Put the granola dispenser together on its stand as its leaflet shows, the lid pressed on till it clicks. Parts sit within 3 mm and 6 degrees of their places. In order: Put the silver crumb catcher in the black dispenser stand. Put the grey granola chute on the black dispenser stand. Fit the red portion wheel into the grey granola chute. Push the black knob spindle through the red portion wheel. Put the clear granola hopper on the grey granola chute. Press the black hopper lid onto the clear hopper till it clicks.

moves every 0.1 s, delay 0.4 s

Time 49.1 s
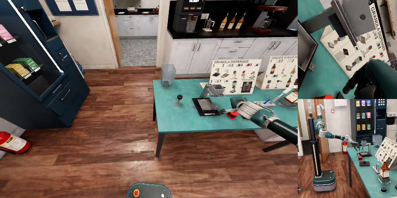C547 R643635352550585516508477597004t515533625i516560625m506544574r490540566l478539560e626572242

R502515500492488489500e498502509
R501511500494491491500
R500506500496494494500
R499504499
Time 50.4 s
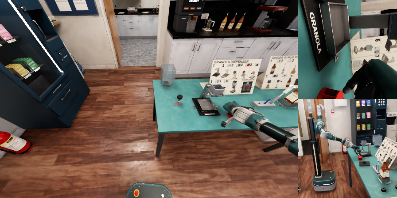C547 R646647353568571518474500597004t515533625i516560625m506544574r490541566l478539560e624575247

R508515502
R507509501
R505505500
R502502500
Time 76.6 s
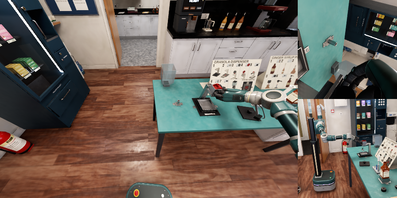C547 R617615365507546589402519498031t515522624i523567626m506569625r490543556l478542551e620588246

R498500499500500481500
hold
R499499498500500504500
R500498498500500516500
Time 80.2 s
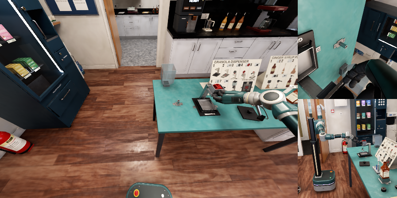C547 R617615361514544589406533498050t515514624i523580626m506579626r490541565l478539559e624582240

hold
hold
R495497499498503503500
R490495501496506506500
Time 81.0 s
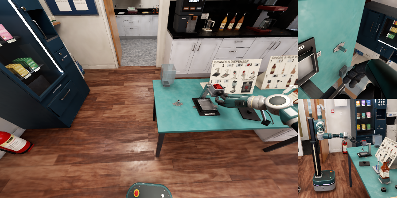C547 R617615356514545588405532499050t515514624i523580626m506579626r490540566l478539559e625578235

R481490505492513513500
R481490505492513513500
R481490506491513513500
R481490507491513513500e498500512
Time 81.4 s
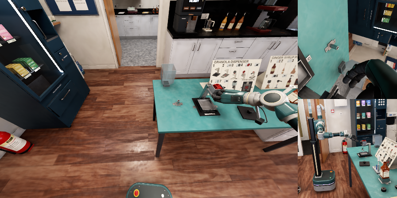C547 R611613357520556580402518512050t515514624i523580626m506579626r490540566l478539559e625577236

R480490508492513513500e497502514
R479490508492513513500
R478490508492514514500
R478490510492514514500
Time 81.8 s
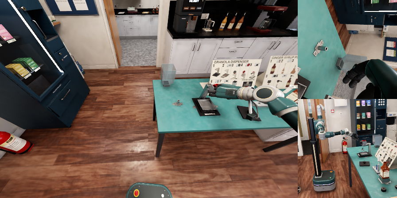C547 R604609359523569569404503529050t515514624i523580626m506579626r490540566l478539559e625578241

R478491510492513513500
R479491511492513513500
R478491512492513513500
R478491513491513513500
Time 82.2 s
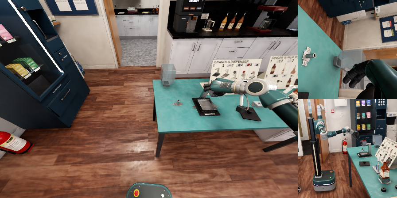C547 R596606362521581555412490547050t515514624i523580626m506579626r490540566l478539559e623579247

R477492513491513513500
R477493513492513513500
R477493513492513513500
R477493513492513513500
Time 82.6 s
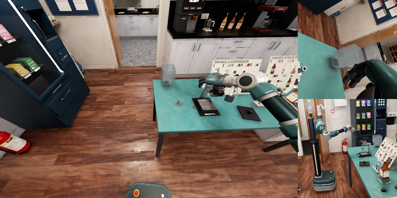C547 R588603366514590542426482564050t515514624i523580626m506579626r490540566l478539559e620581256

R477494514492513512500
R478494514492513512500
R481495512494511510500
R486496508496508507500
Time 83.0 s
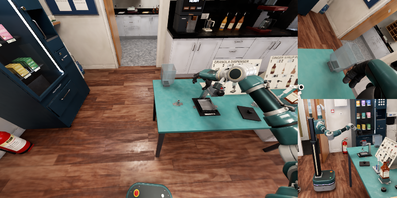C547 R579601372503596528443479579050t515514624i523580626m506579626r490540566l478539559e615583265

R492498503498504504500
hold
hold
B501499500
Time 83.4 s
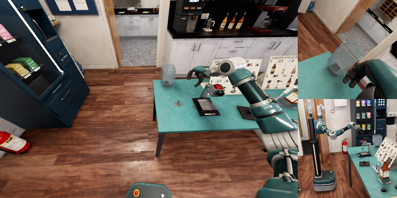C547 R570599377491598518462480590050t515514624i523580626m506579626r490540566l478539559e610584274

B506497502
B515494506
B526490511
B537486515
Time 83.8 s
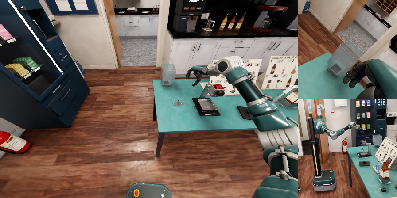C547 R568598378488598516466481592050t515514624i523580626m506579626r490540566l478539559e608584276

B545483518
B549481519
B550481520
B548482519
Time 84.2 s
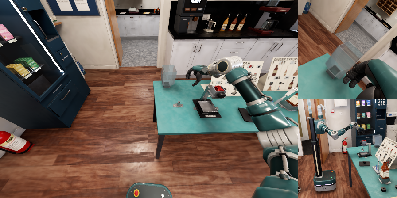C547 R569598379488598516466480592050t515514624i523580626m506579626r490540566l478539559e609584277

B544484518
B537486515
B528489511
B516493507
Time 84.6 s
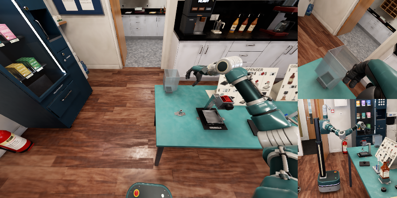C548 R568599378488598516466481592050t515514624i523580626m506579626r490540566l478539559e608584276

hold
hold
hold
hold
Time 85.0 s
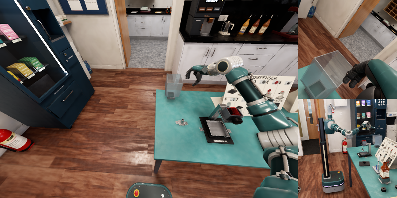C548 R568598378488598516466481592050t515514624i523580626m506579626r490540566l478539559e608584275

hold
hold
hold
hold
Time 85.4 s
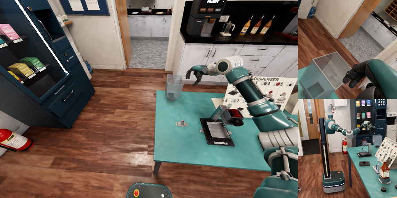C547 R568598378488598516466480592050t515514624i523580626m506579626r490540566l478539559e609584276

hold
Rt500492501i500511499m500505500r500500503
Rt499475498i500528494m500521497r499504520l501497508
Rt499461490i498539487m499533492r497531545l498511534
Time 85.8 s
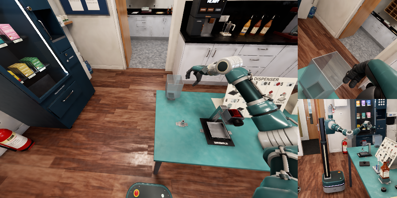C547 R568598378488598516466481592050t515514624i523580626m506579626r490540566l478539559e608584276

Rt499461484i497535485m498539487r497573541l494549544
Rt499474484i498524486m498532485r498578519l490585515
Rt501487489r500559494l491571493
Rl496539478
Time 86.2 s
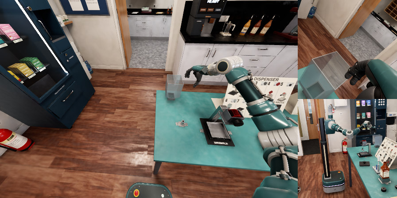C547 R568598378488598516466481592082t515498624i523598623m506592625r490541579l479537565e608584276

Rr501511494l500511488
R497500501499501501500m500499500r500503499l501503496
R493502509498504503500t500504503i500498502m500498501r500501500
R488505518496507506500t500500501i500500501m500499500
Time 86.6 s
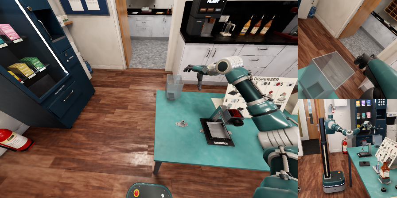C547 R568598378488598516466481592096t514464607i521629607m504630609r487624608l469618591e608584276

R483508526493510510500t500504503i500498502m500499501
R481508530492512512500t500499499i500500501
R480508532492513512500t500499500l501500501
R480508532492513512500
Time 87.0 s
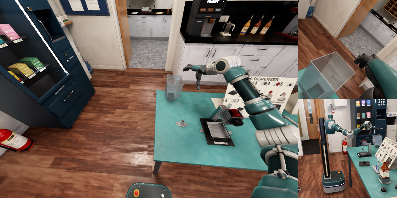C547 R567599381486598515469481593096t515465607i521629608m504629609r487629606l469624585e607584277

R480509532492513512500
R481508530493513512500
R484507523495511509500l500500499
R489504515497508506500
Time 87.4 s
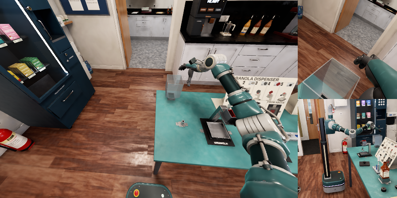C548 R559603393471596507488490599096t515465608i521629609m504629609r487629606l470624585e597584288

R495501507499504503500l500501499
Rt500500499l500499501
Rl500499501
Rl500501500
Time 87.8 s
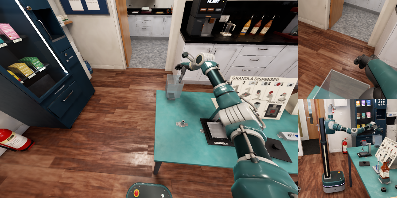C548 R552606404458591503505499600096t515465608i521629609m504629609r487629606l470623585e584582298

Rl500500501
Rl500501500
R498500498
hold
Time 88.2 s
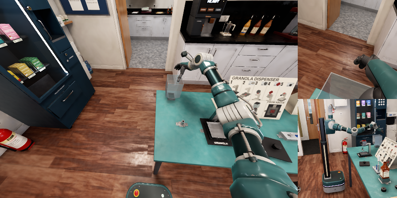C548 R551606406456590503507500600096t515465607i521629609m504629609r487629606l470623586e582582299

hold
hold
R500505499
R500511499499500500500
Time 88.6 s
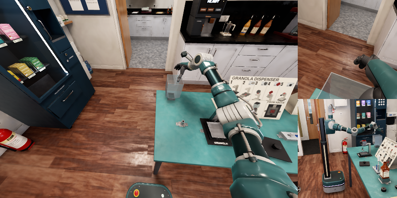C548 R551606406456590504507500600096t515465607i521629609m504629609r487629606l470623586e582582299

R500516499
R499516499
R498516498
R498514498
R499510498
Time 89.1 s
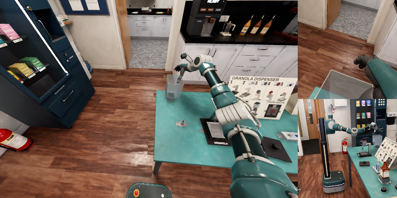C548 R551609406456590503508501600096t515465607i521629609m504629609r487629606l470623586e582583299

R499506499
R499503499
hold
hold
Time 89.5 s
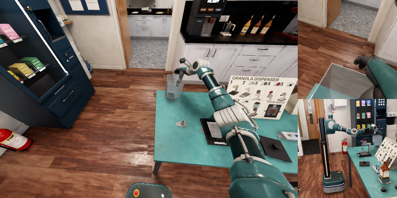C548 R551616406456590503507501600096t515465607i521629609m504629609r487629606l470623586e581586299

hold
Rt500505505i500491506m500495505r500494505l502494506
Rt500511509i500486510m500489509r500489509l502489510
Rt500511509i500486510m500488509r500488509l501495505
Rt500505505i500488508m500487509r500488508l499503497
Rt499496496i500488507m500488508r500488508
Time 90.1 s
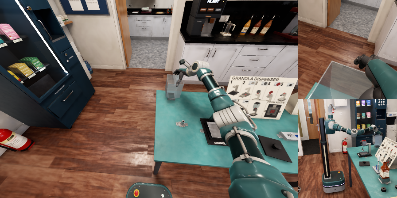C548 R551617406456590503507501600096t515465607i521629609m504629609r487629606l470623586e581586298

Ri500494503m500488505r500488506
Rt499505501i499495501m500501498r500499500l500499501
Rt500510506i499498499r500501500l500499501
Rt500514509i499499500m500503499r500501500
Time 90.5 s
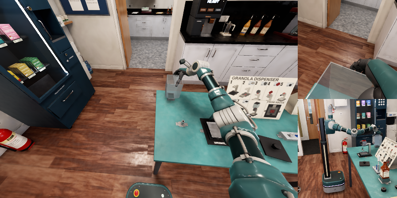C547 R551617406456590503507500600096t517471614i521614620m504616620r487616616l472616593e581586299

Rr500499500l500499501
Rt496506503i500496502r500496501
Rt493503500i500491503l500499501
Rt493503501i500489504r501496501
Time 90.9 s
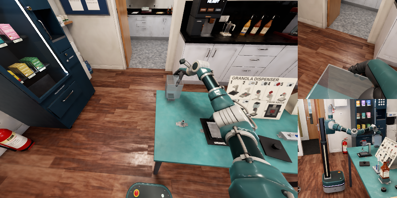C547 R551616406456590503507500600096t517469612i521611622m504611622r487610620l472617592e581586299

R499500499t492504501m500497501
R499496499e500493500
R499489499t493506502i500489504m500496501l500499501e500487500
R499481499e500481500
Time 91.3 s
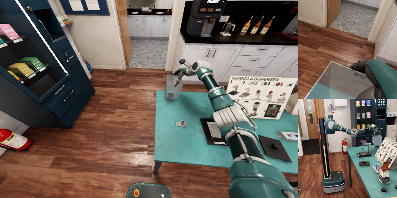C547 R551617406456590502507501600096t520476617i521614620m504612622r487612619l472617593e581586299

R498474498t497507502i500488504m501495500r501495502e499478501
R498468497e499474502
R499469498t497509503i500487505m501494501e498474502
R499474499e498475502
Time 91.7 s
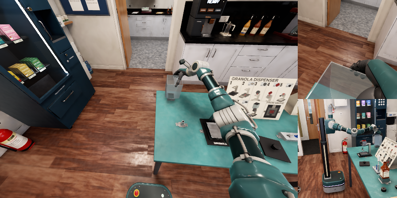C548 R551618406456590502508501600096t516476617i521613620m504612622r487612618l472617593e581586298

R499479499t497510503i500485505r500493502l500498502e497478502
R499478499t497511504m500494501e498478502
R499478498t497512504i500484505e498479502
R499479498t497514504m500493501e498479502
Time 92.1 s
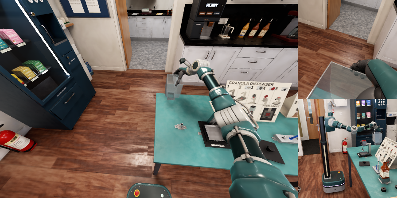C548 R551615405456590503507501600096t516476617i521613621m504612622r487612619l472616593e581585298

R499480498e497479502
R498477498t497516505i500483505e497477502
R498475498e497476502
R498475498t496517505i500482505m501492501r501494502e497475502
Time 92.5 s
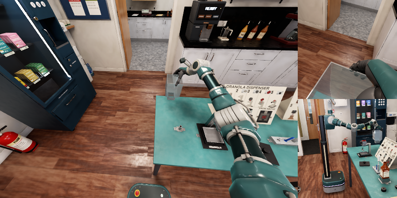C548 R551615405456590503507501600096t517476617i521612621m504611622r487611619l472616594e581585298

R499475498e497475502
R499475499t496519506i500481506m501491502r501493502l499499501e497474502
R499475499e498475502
R498478498t496521507i500480506m500491502r501492503e498477502
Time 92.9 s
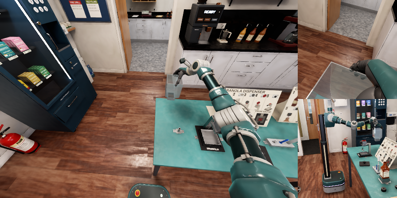C548 R551616405456590503507501600096t517476617i521612621m504611622r487611619l472616594e581585298

R499482498e497479501
R499488498t497524507i500480505e496485501
Re497493502
Rt498527508i500480505m500491501r501492503
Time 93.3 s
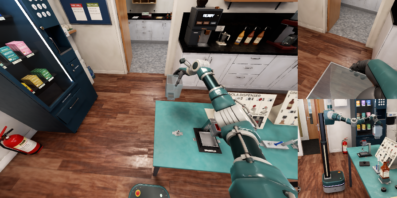C548 R551616405456590503507501600096t517476617i521612621m504610623r487610619l472616594e581585298

hold
Rt497529508i500479505r501490503
hold
R501497495500501500500t497531508i500478505m500490501r501489503l500499501
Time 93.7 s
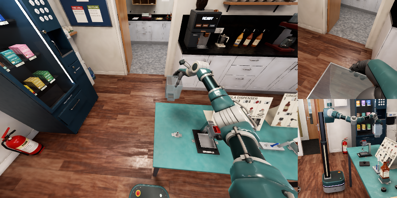C548 R551618405456590503507501600096t516475617i521611622m504610623r487610620l471615594e581586298

R507495488500505500500
R514493478500510500500t497533508i500477505m500489501
R522490468500515499500
R525489462500518499500t497535509i500476506
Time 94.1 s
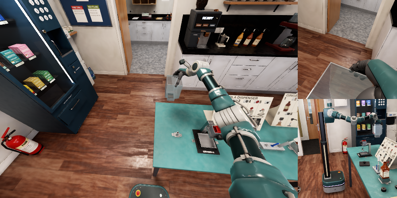C548 R551617405456590503507501600096t517475617i521610622m504609623r487609620l471615594e581586298

R526489460499519499500
R525490461499519499500
R525490462499519498500
R525490462499519498500
